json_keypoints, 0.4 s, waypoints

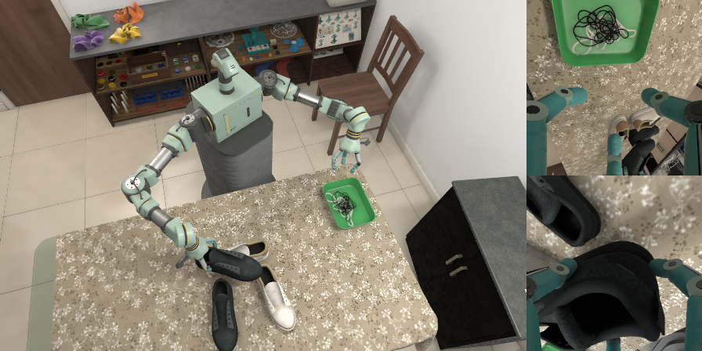R 489 -489 200, 14 13 -98, -94 32 -9, 90, tips 0 -55 147, 45 25 146, -47 26 147. L 578 218 294, 24 -37 -90, 96 20 17, 70, tips 0 43 146, 37 -21 147, -37 -21 147. Base. Camera 994 -568 1564, -41 32 -85, 64 77 -1
{"right": {"points": [472.8, -504.2, 317.5, 541.2, -506.7, 204.5, 437.0, -471.7, 194.6], "thumb": [0.0, -54.7, 146.5], "index": [44.9, 25.1, 146.4], "middle": [-46.8, 25.6, 146.6]}, "left": {"points": [549.3, 262.0, 401.7, 621.0, 226.7, 301.6, 534.5, 208.9, 286.1], "thumb": [0.0, 42.8, 146.2], "index": [37.2, -21.2, 146.7], "middle": [-37.3, -21.2, 147.0]}, "base": [0.0, 0.0, 0.000]}

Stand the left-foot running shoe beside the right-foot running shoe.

{"right": {"points": [543.6, -459.5, 315.8, 597.0, -491.5, 202.7, 537.2, -417.7, 193.8], "thumb": [0.0, -29.2, 142.9], "index": [15.8, 7.4, 139.4], "middle": [-15.8, 3.8, 138.6]}, "left": {"points": [549.1, 262.2, 401.8, 621.1, 226.8, 301.8, 534.0, 209.0, 286.2], "index": [37.3, -21.2, 146.6], "middle": [-37.2, -21.2, 147.1]}, "base": [0.0, -0.1, 0.000]}
